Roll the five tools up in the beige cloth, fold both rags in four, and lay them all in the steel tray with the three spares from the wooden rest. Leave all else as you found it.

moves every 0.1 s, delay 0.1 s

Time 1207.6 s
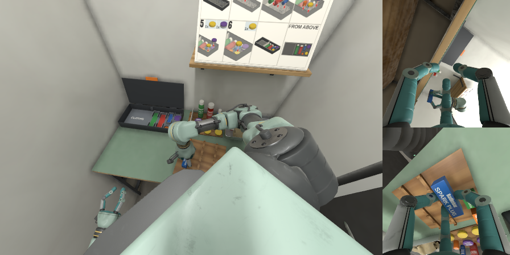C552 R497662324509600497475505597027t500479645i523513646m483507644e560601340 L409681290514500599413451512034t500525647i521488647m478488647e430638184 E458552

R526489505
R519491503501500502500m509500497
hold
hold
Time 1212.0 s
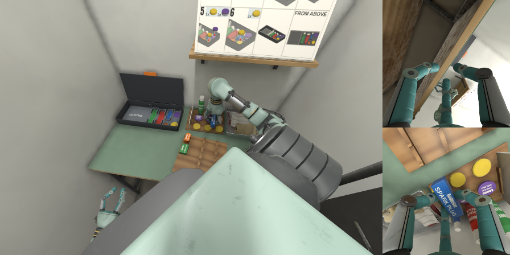C552 R540648383509599506463498593027t500479644i523513646m483507644e584605330 L412681289510500600413451509034t500525647i521488647m478488647e436638184 E458552

R551501505502501499500e513510479
R547501502e511509481
R543500500501501499500e509508482
R537500499501501499500m509500497e507507485
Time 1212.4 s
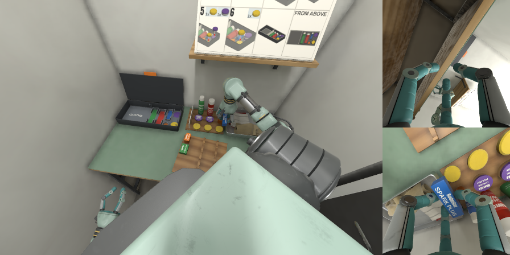C552 R556648385510599507463497593027t500479644i523513646m483507644e589608323 L412681289510500600413451509034t500525647i521488647m478488647e436638184 E458552

R532500498e505506487
R525500497501501499500e504505490
R519499497e503503493
R511498498e501502496
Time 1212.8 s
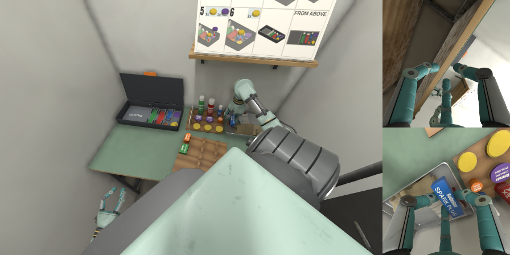C552 R566650382511599508465496594027t500479644i523513646m483507644e590611317 L411682288511500599413451510034t500525647i521488647m478488647e434639183 E458552

Rm509501497
Ri487492494
hold
Rm508500497
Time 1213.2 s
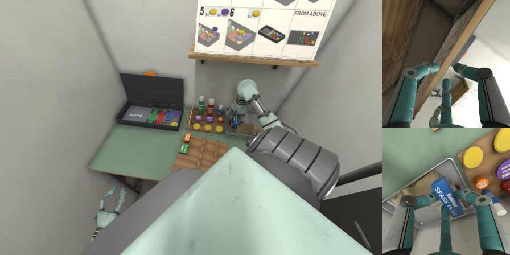C552 R569650382511599508466496594027t500479644i523512646m484507644e590611316 L411682288511500599413451510034t500525647i521488647m478488647e434639183 E458552

Ri485493494m507498497
hold
hold
R500498498i486492494m508499497
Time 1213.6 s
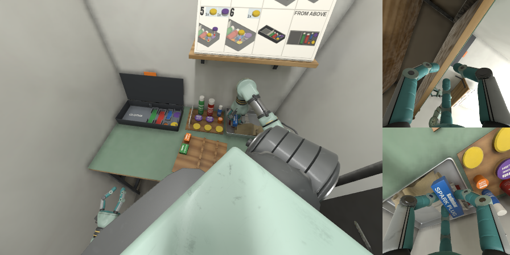C552 R569650382511599508466496594027t500479644i523513646m483507644e590611316 L411682288511500599413451510034t500525647i521488647m478488647e435639183 E458552

R500497498
hold
hold
R499498498
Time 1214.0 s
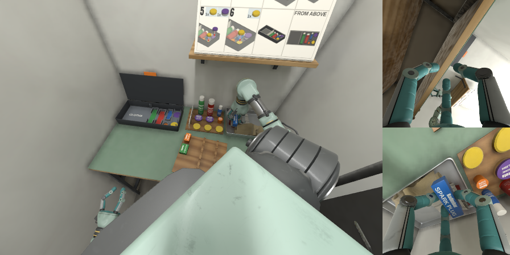C552 R569650382511599508466496594027t500479644i523513646m483506644e591611315 L411682288511500599413451510034t500525647i521488647m478488647e434639183 E458552

Ri487491494m509500497
hold
R500498499
R510499500499500500500e506494500
R524499502m508500497e512490499
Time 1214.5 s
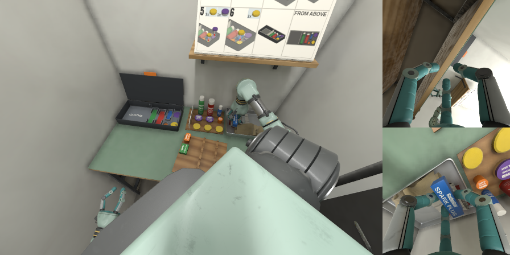C552 R569650382511599508466497594027t500479644i523512646m484507644e591611316 L411682288511500599413451510034t500525647i521488647m478488647e434639183 E458552

R536499504499500499500
R541499505499500499500
R541500506499500499500
R540500506499500498500
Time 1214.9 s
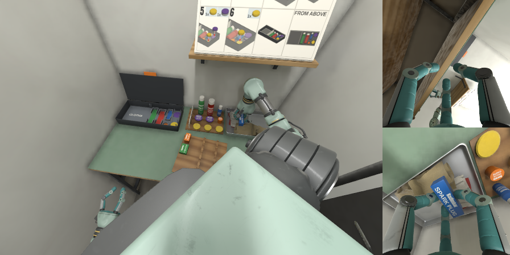C552 R580650383512599506466498594027t500479644i523512646m484507644e594608315 L411682288511500599413451510034t500525647i521488647m478488647e434639183 E458552

R539500505499500498500
R537500504499500498500e501497502
R536500504498499498500e500497503
R534500504
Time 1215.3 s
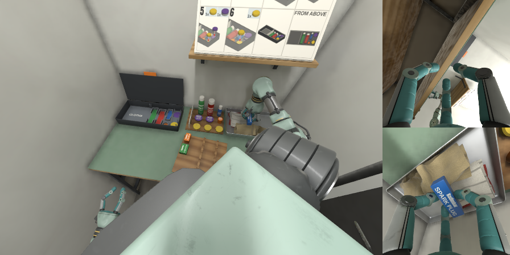C552 R592650389513599505465500594027t500479644i523512646m484507644e596606318 L411681289510500600413451509034t500525647i521488647m478488647e436638185 E458552

R531500504
R529500503499500498500
R527501503499500498500
R526501502
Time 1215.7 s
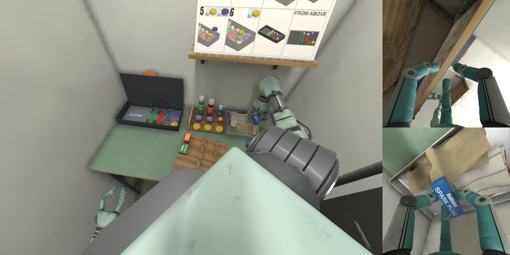C552 R604651391515599503464503593027t500479644i523512646m484507644e597604320 L411681289510500600413451509034t500525647i521488647m478488647e436638185 E458552

R524501503499500499500
R524501502
R523501502498500500500
R522502502
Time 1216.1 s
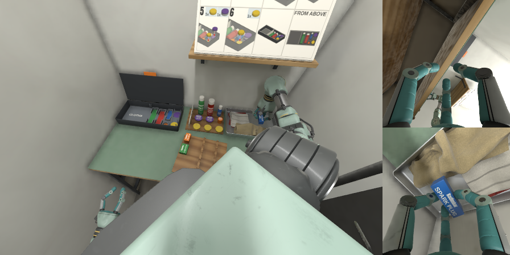C552 R611652392516599502464504593027t500479644i523512646m484507644e597602321 L411681289510500600413451509034t500525647i521488647m478488647e436638185 E458552

R521502503499500499500
R520502502499500499500
R518502502499500499500
R517502502
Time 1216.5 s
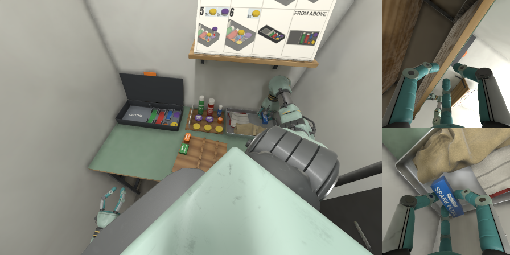C552 R618653394516599500464506593027t500479644i523512646m484507644e598598324 L411681289510500600413451509034t500525647i521488647m478488647e436638185 E458552

R516503501499500499500m509501497
R515503501
R513503501499500499500
R512502501499500500500i485493494m507498497
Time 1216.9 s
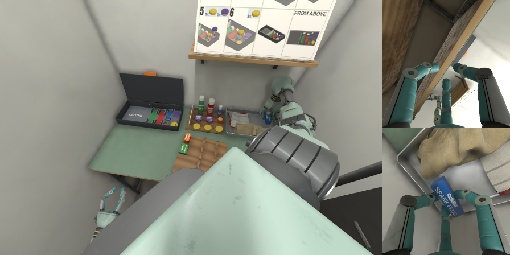C552 R623655394517599499464507593027t500479644i523512647m484507644e598596326 L411681289510500600413451509034t500525647i521488647m478488647e436638185 E458552

R509502500
R505500499
Ri486492494m508499497
R500498498500500499500
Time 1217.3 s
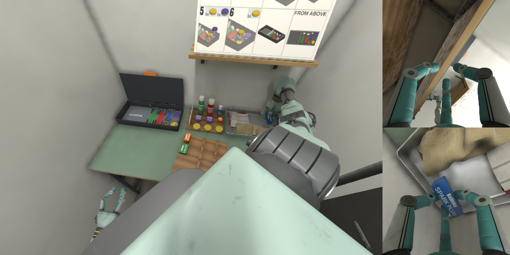C552 R625656395517599498464508593027t500479644i523513646m483506643e597594328 L411681289510500600413451509034t500525647i521488647m478488647e436638185 E458552

Rm508500497
hold
R501500498
R504505499
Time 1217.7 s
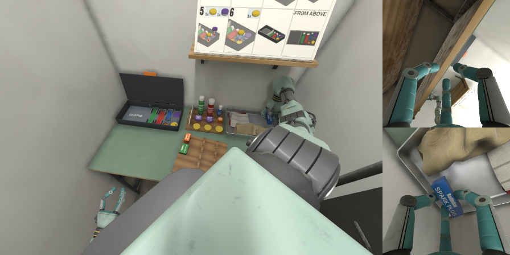C552 R626656395518598497464509593027t500479644i523513646m483506643e597594328 L411681289510500600413451509034t500525647i521488647m478488647e436638185 E458552

R507511500
R509514501i487491494
R509515501
R508513500
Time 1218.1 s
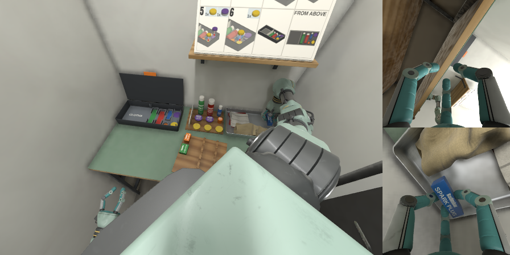C552 R628660396517598497464509593027t500479644i523512646m483506643e596593330 L411681289510500600413451509034t500525647i521488647m478488647e436638185 E458552

R505512500m508500497
R503510499
R502508499
R502507498
